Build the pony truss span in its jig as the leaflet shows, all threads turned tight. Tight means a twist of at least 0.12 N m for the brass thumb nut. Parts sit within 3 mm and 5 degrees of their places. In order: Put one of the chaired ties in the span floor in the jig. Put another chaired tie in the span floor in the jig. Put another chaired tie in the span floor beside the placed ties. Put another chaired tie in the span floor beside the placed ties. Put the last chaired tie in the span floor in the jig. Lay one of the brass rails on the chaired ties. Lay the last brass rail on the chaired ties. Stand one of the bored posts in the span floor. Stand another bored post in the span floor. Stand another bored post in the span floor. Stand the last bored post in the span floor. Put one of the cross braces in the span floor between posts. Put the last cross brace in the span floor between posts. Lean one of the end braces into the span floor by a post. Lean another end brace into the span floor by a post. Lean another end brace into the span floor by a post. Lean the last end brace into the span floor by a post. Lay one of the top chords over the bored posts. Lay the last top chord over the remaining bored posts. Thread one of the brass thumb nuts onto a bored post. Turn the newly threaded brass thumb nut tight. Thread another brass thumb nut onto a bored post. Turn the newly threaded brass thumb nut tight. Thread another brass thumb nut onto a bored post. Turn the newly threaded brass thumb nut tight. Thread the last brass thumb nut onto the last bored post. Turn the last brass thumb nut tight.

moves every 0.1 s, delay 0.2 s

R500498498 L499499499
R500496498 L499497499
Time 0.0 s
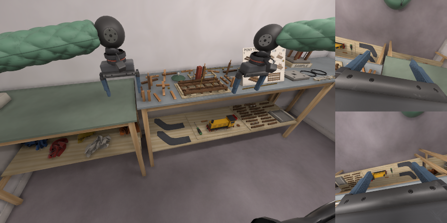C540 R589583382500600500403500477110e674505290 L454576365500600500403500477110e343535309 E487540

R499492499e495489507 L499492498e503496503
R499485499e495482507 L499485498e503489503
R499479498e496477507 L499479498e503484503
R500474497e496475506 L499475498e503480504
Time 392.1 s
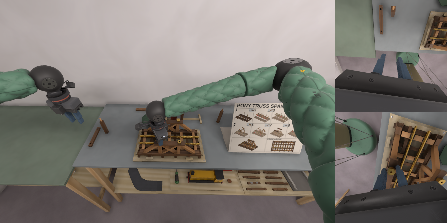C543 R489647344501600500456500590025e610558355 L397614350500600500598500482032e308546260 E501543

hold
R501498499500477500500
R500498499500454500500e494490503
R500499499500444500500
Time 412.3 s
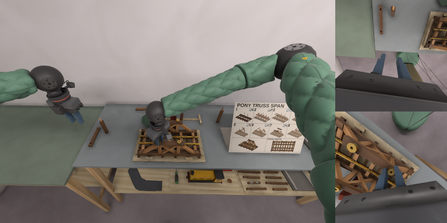C543 R489648344501600500420501440019e606548356 L397614350500600500598500482032e308546260 E501543

R500499500500553501500 Le501500505
R500499500500553501500
R500499500501551501500
R500499499501533500500
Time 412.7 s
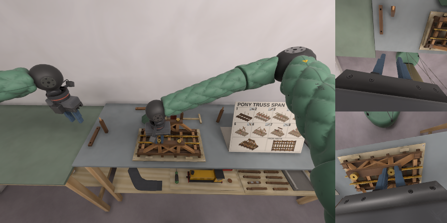C543 R489647344501600500401501513019e608551356 L397613350500600500598500483032e308545260 E501543

R500499499500513500500
hold
hold
R500499499501522501500
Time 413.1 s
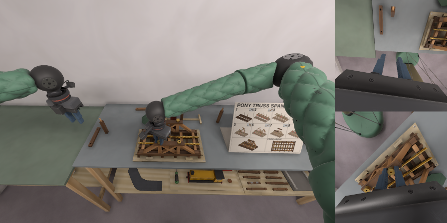C543 R488647344501600500413501549019e608555356 L397613350500600500598500482032e308546260 E501543

R500499499501540501500e500509500
R501499499500531500500 Le502499507
R501499499500513500500e499506500
hold
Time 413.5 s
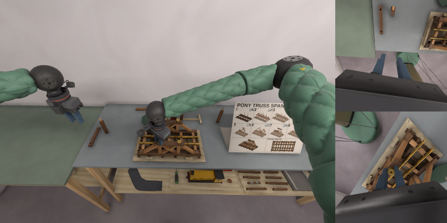C543 R488646344500600500435500576018e608555356 L397612350500600500598500482032e308546260 E501543

hold
R501499499500500500514
hold
hold
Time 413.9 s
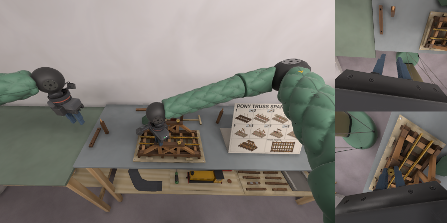C543 R488648344500600500438500579018e609559355 L397615350500600500598500482032e308547261 E501543

R501498499
R501497499
R501493499
R502486498
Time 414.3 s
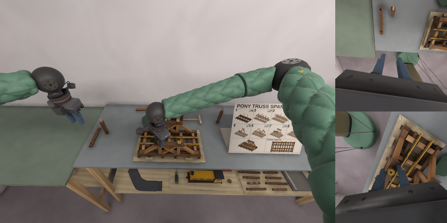C543 R489648344501600500438500579032e609558355 L397615350500600500598500482032e308546260 E501543

R505473498
R510463498500500500508
R521461498e521476491
R532462498e533477485
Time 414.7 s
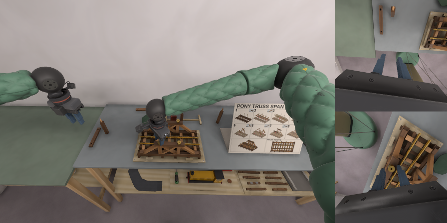C543 R490641344500600500438500579032e612553354 L397615350500600500598500482032e308546260 E501543

R541466497e542480479
R545472497e544485476
R545476497500500500500e543487474
R539479497
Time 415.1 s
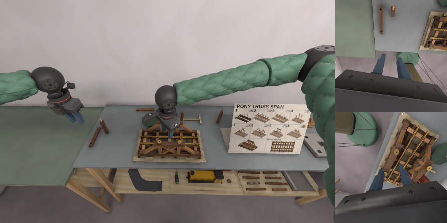C543 R503625344500600500438500579040e630543345 L397614350500600500598500482032e308546260 E501543

R528485497
R516489499
R507493499
R502496499
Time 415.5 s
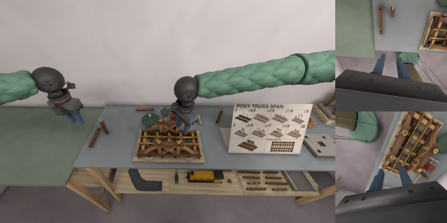C543 R517619343500600500438500579040e641540337 L396615350500600500598500482032e307547261 E501543

hold
hold
hold
hold
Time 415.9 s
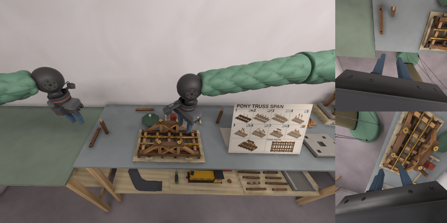C543 R518617343500600500438500579040e642540336 L397615350500600500598500483032e308547260 E501543

hold
hold
hold
hold
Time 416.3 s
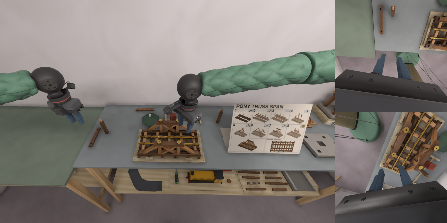C543 R518617343500600500438500579040e642540336 L397615350500600500598500482032e308547261 E501543

hold
hold
hold
hold
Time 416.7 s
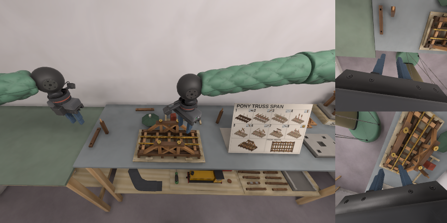C543 R518617343500600500438500579040e642540336 L397615350500600500598500482032e308547260 E501543

hold
hold
hold
hold
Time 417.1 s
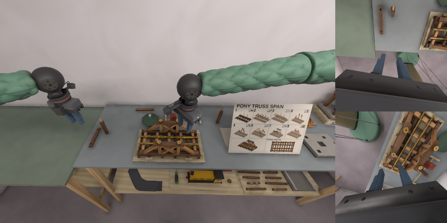C543 R518617343500600500438500579040e642540336 L397615350500600500598500482032e308547261 E501543

done
